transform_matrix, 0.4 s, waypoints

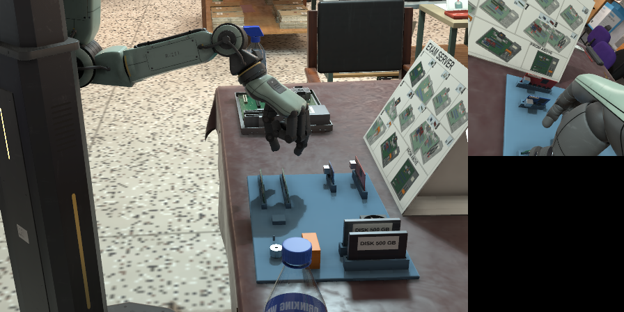R 305 -323 864, 1 -1 -100, 26 -97 2, 20, tips 20 29 149, 20 84 150, 8 53 89, -13 48 79. Base. Camera -669 -1157 1398, 64 66 -40, 71 -70 -2
matrix: 0.966 0.258 0.012 0.305 0.259 -0.966 -0.014 -0.323 0.008 0.017 -1.000 0.864; gripper: 0.020; thumb: 0.020 0.029 0.149; index: 0.020 0.084 0.150; middle: 0.008 0.053 0.089; ring: -0.013 0.048 0.079
base: 0.000 0.000 0.000

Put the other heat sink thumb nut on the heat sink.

matrix: 0.998 0.065 0.002 0.190 0.065 -0.998 -0.027 -0.413 0.000 0.027 -1.000 0.852; thumb: 0.019 0.030 0.149; index: 0.019 0.084 0.150
